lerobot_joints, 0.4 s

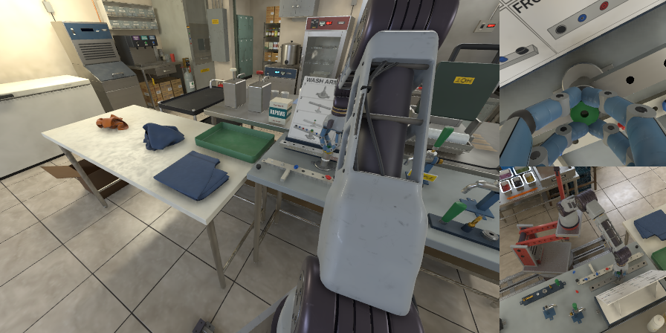R joints 51 39 80 0 60 124, 695 -504 984, 0 0 -100, -100 -8 0, 0, tips 19 -8 146, 18 6 145, -18 11 146, -18 -1 144. Torso joints 403. Base. Head -31 37. Camera 289 145 1388, 69 -41 -60, -52 -86 0
{"j1.pos": 50.8, "j2.pos": 39.4, "j3.pos": 79.9, "j4.pos": 0.0, "j5.pos": 60.3, "j6.pos": 124.5, "grip.pos": 0, "thumb_x.pos": 19.0, "thumb_y.pos": -7.6, "thumb_z.pos": 146.1, "index_x.pos": 18.4, "index_y.pos": 5.7, "index_z.pos": 145.0, "middle_x.pos": -18.4, "middle_y.pos": 10.8, "middle_z.pos": 146.0, "ring_x.pos": -18.4, "ring_y.pos": -1.0, "ring_z.pos": 143.8, "t1.pos": 403.0, "forward.pos": 0.0, "left.pos": 0.0, "turn_left.pos": 0.0, "pan.pos": -31.0, "tilt.pos": 36.9}

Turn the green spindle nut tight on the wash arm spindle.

{"j1.pos": 50.6, "j2.pos": 39.0, "j3.pos": 80.8, "j4.pos": -0.2, "j5.pos": 59.7, "j6.pos": 84.0, "grip.pos": 0, "thumb_x.pos": 19.0, "thumb_y.pos": -7.0, "thumb_z.pos": 146.1, "index_x.pos": 18.4, "index_y.pos": 4.9, "index_z.pos": 144.3, "middle_x.pos": -18.4, "middle_y.pos": 10.5, "middle_z.pos": 146.4, "ring_x.pos": -18.4, "ring_y.pos": -1.1, "ring_z.pos": 143.2, "t1.pos": 403.0, "forward.pos": 0.0, "left.pos": 0.0, "turn_left.pos": 0.0, "pan.pos": -31.0, "tilt.pos": 36.9}
